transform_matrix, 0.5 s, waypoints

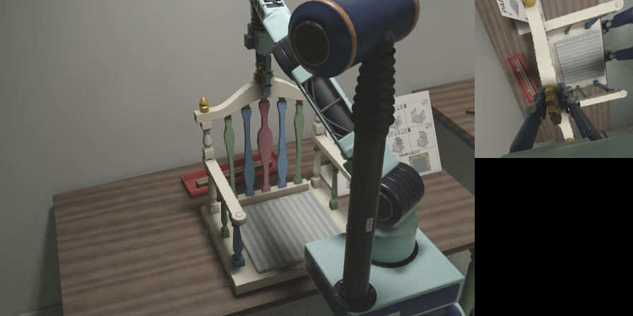R 630 55 423, 0 0 -100, -100 1 0, 28. Base. Camera -757 575 1169, 79 -24 -56, -32 -95 -5
matrix: -0.009 -1.000 -0.003 0.630 -1.000 0.008 0.001 0.055 -0.001 0.003 -1.000 0.423; gripper: 0.028
base: 0.000 0.000 0.000

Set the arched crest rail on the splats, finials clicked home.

matrix: 0.001 -1.000 -0.001 0.630 -1.000 -0.001 0.001 0.055 -0.001 0.001 -1.000 0.414; gripper: 0.000
